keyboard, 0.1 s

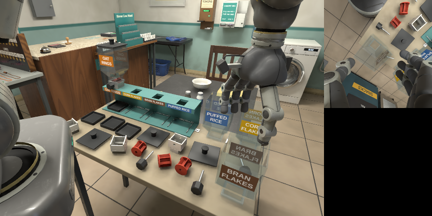R 215 243 390, 0 100 0, -12 0 99, 111, tips 0 -72 176, 30 62 178, 0 62 178, -30 62 178. Base. Camera 512, 0 48 88, 100 0 0

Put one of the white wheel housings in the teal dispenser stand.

> a10 f6 w10 e2 x17 thumb 0 2 -1 index 0 -4 0 middle 0 -4 0 ring 0 -4 0
